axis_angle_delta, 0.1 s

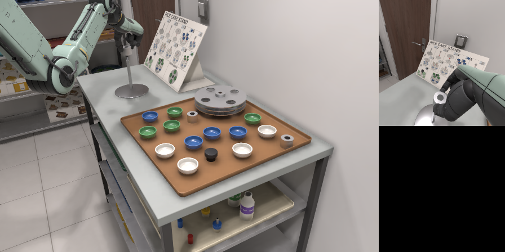R 677 348 203, 7 42 -91, 100 -9 3, 17, tips 20 30 149, 20 80 150, 8 54 76, -14 51 68. Base. Camera -34 -709 562, 61 61 -51, 69 -72 -3

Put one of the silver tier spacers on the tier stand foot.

position: 0.1 0.7 -0.4; rotation: 0.85 -0.51 -0.10 0.3; gripper: 0.2; thumb: 0.1 1.2 -0.3; index: 0.2 -1.1 -0.3; middle: 0.0 0.0 0.0; ring: 0.0 0.0 0.0
base: 0.0 0.0 0.0
